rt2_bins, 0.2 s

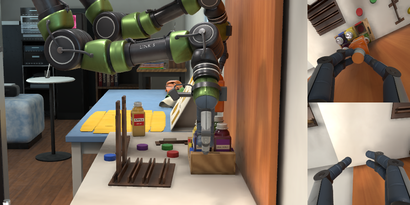R 568 -391 160, 1 7 -100, 7 100 7, 32, tips 0 -25 145, 12 24 147, -12 24 146. L 637 38 296, -4 -6 -100, 55 84 -7, 20, tips 0 19 145, 12 -19 147, -12 -18 146. Base. Camera 475 -1487 425, -2 99 -15, 100 2 0

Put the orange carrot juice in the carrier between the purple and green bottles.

0 128 128 128 128 128 128 191 128 128 128 128 128 128 128 128 128 132 117 106 130 127 135 245 128 127 127 128 129 128 128 129 128 128 128 128
